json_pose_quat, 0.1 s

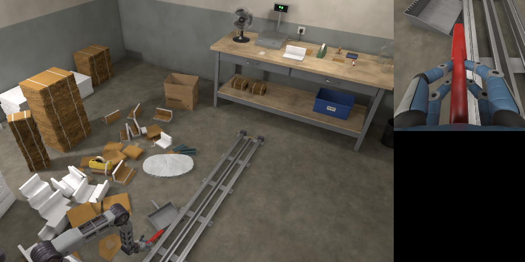R 147 -586 100, -7 -67 -74, -100 1 8, 15, tips 17 -16 146, 18 15 146, -18 4 145, -18 -5 146. Base. Camera -800 329 2169, 39 -69 -61, -87 -49 0
{"arm": {"position": [0.147, -0.586, 0.100], "rotation": [0.282, 0.666, -0.652, 0.228], "gripper": 0.015, "thumb": [0.017, -0.016, 0.146], "index": [0.018, 0.015, 0.146], "middle": [-0.018, 0.004, 0.145], "ring": [-0.018, -0.005, 0.146]}, "base": [0.000, 0.000, 0.000]}

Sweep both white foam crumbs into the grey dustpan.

{"arm": {"position": [0.154, -0.576, 0.107], "rotation": [0.286, 0.655, -0.655, 0.243], "gripper": 0.000, "thumb": [0.018, 0.014, 0.130], "index": [0.018, -0.026, 0.120], "middle": [-0.018, -0.033, 0.115], "ring": [-0.018, 0.032, 0.116]}}
